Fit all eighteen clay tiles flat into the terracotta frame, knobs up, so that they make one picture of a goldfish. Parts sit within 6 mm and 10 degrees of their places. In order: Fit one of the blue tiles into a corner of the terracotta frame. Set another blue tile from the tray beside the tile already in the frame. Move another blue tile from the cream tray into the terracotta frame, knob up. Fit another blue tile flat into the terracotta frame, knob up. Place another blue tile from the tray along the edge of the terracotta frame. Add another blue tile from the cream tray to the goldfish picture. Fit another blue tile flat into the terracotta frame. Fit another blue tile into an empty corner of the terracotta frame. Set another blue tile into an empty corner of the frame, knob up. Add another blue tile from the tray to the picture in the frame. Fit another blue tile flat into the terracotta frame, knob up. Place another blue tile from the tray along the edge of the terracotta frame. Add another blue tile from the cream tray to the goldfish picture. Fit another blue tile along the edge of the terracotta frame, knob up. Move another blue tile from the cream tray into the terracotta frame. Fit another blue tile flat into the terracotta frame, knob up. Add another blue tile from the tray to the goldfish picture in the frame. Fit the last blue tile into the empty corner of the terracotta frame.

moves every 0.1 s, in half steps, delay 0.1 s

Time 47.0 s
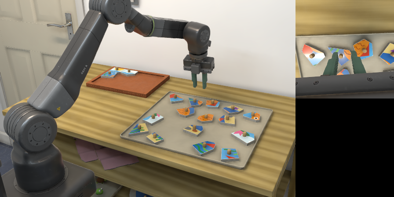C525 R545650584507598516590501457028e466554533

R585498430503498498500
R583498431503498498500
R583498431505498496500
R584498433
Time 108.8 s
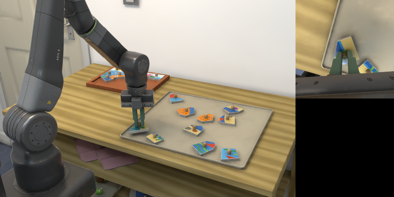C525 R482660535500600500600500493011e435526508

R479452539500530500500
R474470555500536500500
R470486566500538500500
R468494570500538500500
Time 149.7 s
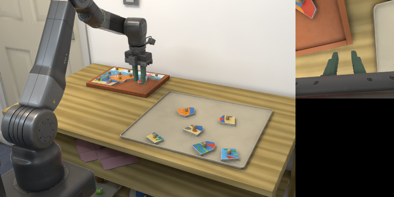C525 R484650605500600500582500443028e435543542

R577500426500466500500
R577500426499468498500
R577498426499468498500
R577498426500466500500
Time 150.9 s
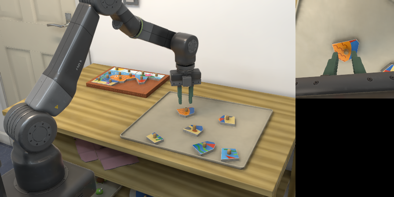C525 R527657565499600500600501509028e460545527

R499506498500498500500
hold
hold
hold
R498510497
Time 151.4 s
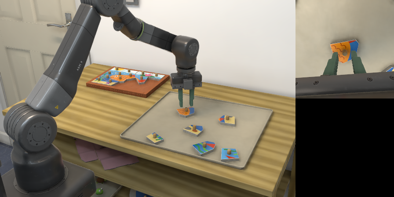C525 R527659565500600500599500511028e461547527

R499522496
R499524496
R499516498
R497506500
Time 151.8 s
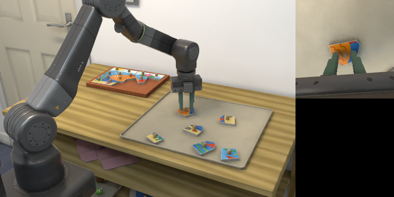C525 R527663564500600500599500510028e463548528

hold
R499498498
R499498498500500500479
hold
hold
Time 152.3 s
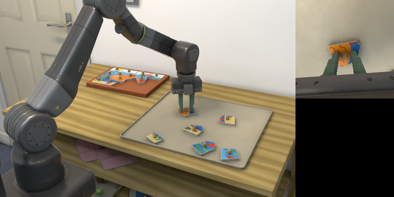C525 R527664564500600500599500510028e463548528

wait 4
R497498500500500500496
hold
hold
R499480498
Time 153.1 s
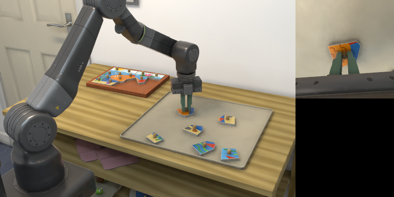C525 R527664564499600500599501510011e463548528

R498460501
R492442509502510499500
R480440520500520500500
R468452540500528500500
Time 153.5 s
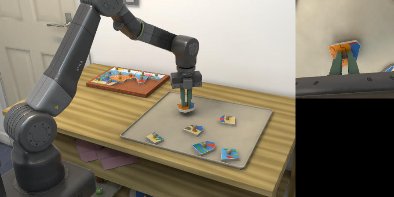C525 R527657565500600501600500508011e460545527

R456470557500534500500
R448484567500536500500
R445492570500538500500
R444498571500538500500
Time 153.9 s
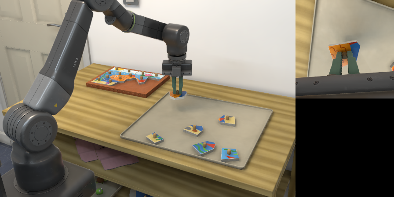C525 R518650576500600500599500484011e453543529

R442500572500538500500
R445498573501538502500
R445498573501536502500
R445498573500536500500
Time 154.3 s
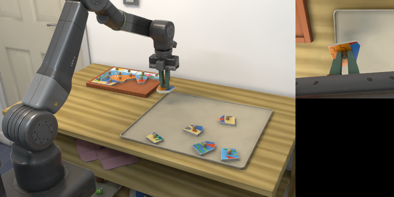C525 R506650592500600500590500456011e448545537

R444498571502538499500
R445498573503538500500
R445498570501538502500
R446498571500538500500
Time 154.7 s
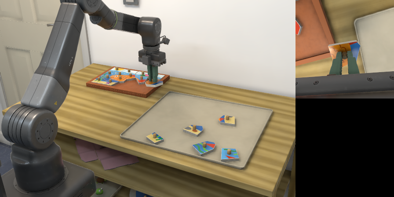C525 R494650608500600501575500433011e442548544

R445498573500538500500
R445498573501538502500
R445500570503536500500
R447502566502536499500
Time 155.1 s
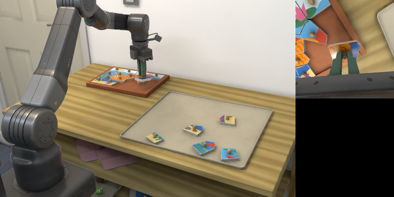C525 R483650624500600500553500415011e437553553

R454506561500538500500
R462522549500536500500
R472536536503530500500
R485534519503520500500
